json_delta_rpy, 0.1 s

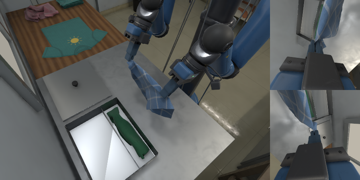R 448 -110 285, 54 3 -84, 82 -23 52, 2. L 486 104 286, 50 -21 -84, -85 8 -53, 8. Base. Camera 787 235 729, -43 -39 -81, -69 72 2

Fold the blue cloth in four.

{"right": {"grip": 0.00}, "left": {"grip": 0.00}}
